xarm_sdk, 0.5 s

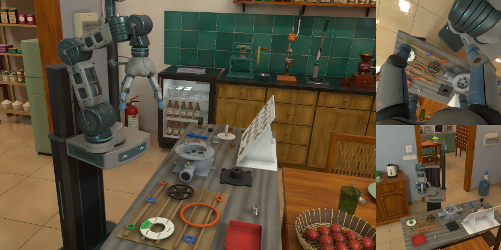R 342 -91 389, 0 0 -100, 0 100 0, 160, tips 0 -93 158, 93 0 158, 0 93 158, -93 0 158. Base. Camera 1100 -942 705, -51 79 -34, 83 55 3
arm.set_servo_cartesian([341.5, -91.3, 388.7, -180.0, 0.0, -180.0])
arm.set_gripper_position(850)
arm.move_thumb(0.0, -93.3, 157.6)
arm.move_index(93.1, 0.0, 157.6)
arm.move_middle(0.0, 93.1, 157.6)
arm.move_ring(-93.1, 0.0, 157.6)
base.move(0.0, 0.0, 0.0)

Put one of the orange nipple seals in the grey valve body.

arm.set_servo_cartesian([341.3, -91.3, 388.7, -180.0, 0.0, -180.0])
base.move(8.6, 0.9, 11.7)
